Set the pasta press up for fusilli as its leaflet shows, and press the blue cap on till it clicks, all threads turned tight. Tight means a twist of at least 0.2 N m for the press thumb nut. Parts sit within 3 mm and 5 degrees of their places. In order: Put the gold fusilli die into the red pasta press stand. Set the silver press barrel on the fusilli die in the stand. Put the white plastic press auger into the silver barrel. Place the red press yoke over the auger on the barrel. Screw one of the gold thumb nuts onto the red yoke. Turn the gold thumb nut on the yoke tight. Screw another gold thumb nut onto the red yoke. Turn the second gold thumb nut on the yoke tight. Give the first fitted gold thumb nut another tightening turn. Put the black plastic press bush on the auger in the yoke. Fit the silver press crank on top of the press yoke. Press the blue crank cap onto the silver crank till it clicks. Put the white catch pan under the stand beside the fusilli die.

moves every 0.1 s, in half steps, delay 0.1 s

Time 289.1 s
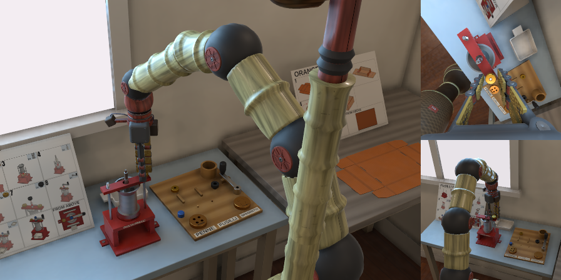C533 R456720546500600499474501596035e515597478

R504496499500380500500
R502496500498382500500
R504496499498382500500
R504496499500380500500
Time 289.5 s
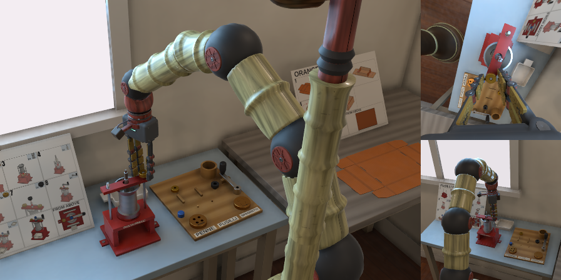C533 R456720546501600499409501542035e515597478

R504496499500380500500
R502494500498382500500
R502494500498382500500
R502496501500380502500
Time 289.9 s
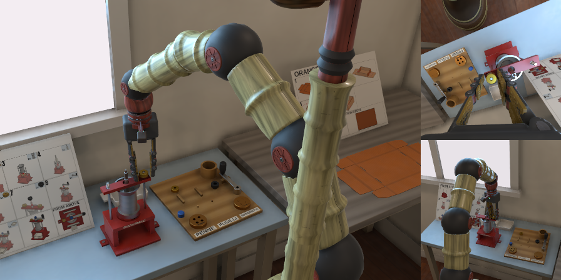C533 R456720546501600500410501457035e515597477

R504496499500380502500
R504496499500382500500
R502494500500382500500
R502496500498380500500
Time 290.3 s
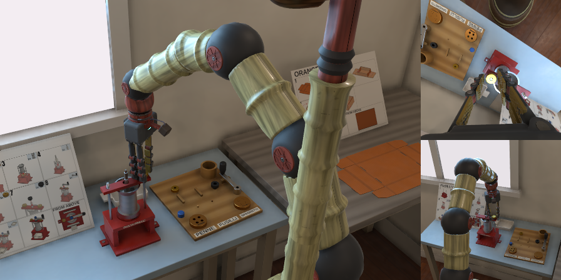C533 R456720546500600501475501403035e515596477

R502496500498380500500
R502496501500382500500
R504494499500382502500
R504494499499380502500
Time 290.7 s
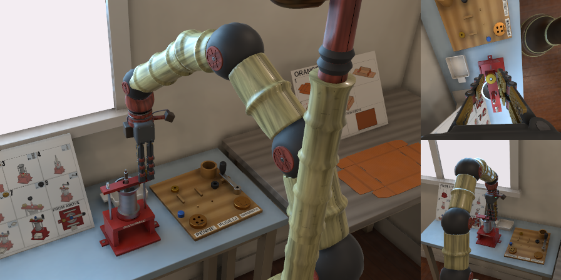C533 R456720547500600501558501419035e516596477

R504496499498380500500
R502496500500382500500
R502496500500382502500
R501496498500384502465
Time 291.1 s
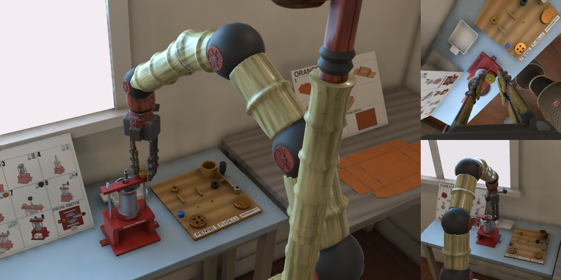C533 R456720547499600500598501482035e516597477

R504496499500420500500
R504496499500466500500
hold
hold
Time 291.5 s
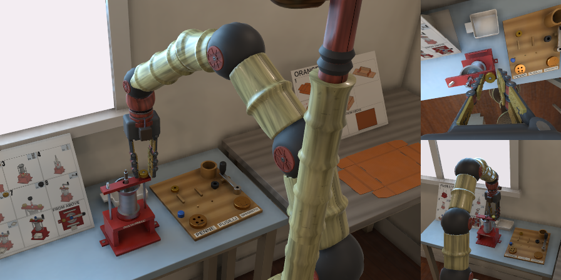C533 R456719547499600500592501539030e516596477

hold
R506496500500504500500
R506496500500540500500
R506496500500586500500
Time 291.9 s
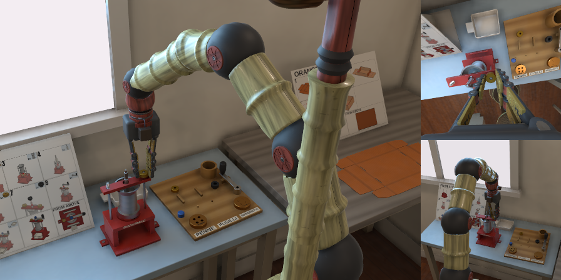C533 R456719546499600500592501538025e516596477

R506496500500614498500
R506496500500620498500
R506496500502622500500
R506496500502622500500
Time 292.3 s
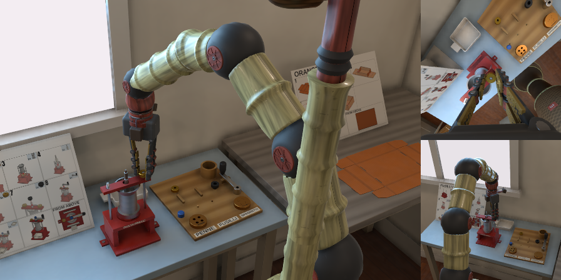C533 R456719546499600500591501458025e516596477

R506496500500622498500
R506496500500620498500
R506496500500620500500
R506496500500622500500
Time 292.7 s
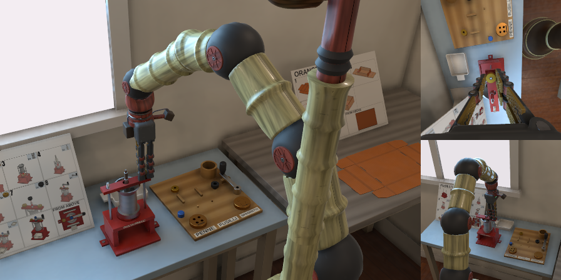C533 R456719546500600501526501403025e516596477

R506496500500622500500
R506496500501622498500
R506496500501622498500
R506496500500622498500
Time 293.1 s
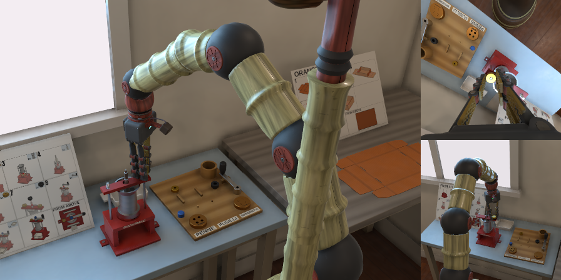C533 R456719546500600501442501418025e515597477

R506496500500622500500
R506496500502622500500
R506496500502622500500
R506496500501620498500
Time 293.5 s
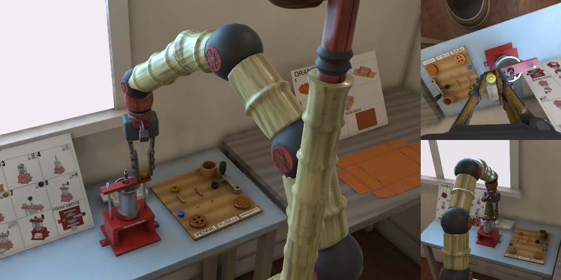C533 R456720546500600500400500492025e515597477

R506496500501620498500
R506496500501622498500
R506498500501622498500
R506498500500622500500
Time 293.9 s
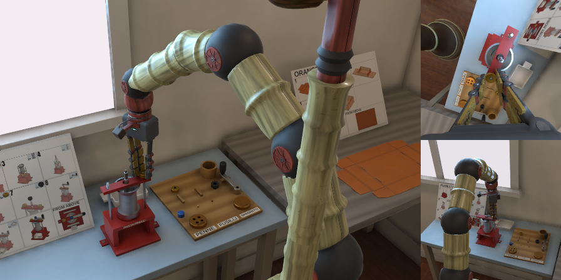C533 R456720546500600499423501563025e515597477

R506498500500622500500
R506498500501622498500
R506498500501622498500
R506498500500618498500
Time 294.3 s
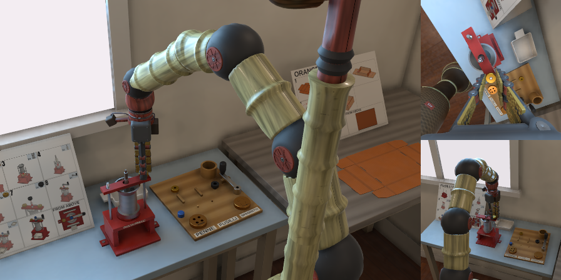C533 R456720546500600499510501599025e516597477

R506496500500582500500
R506496500500536498500
hold
hold
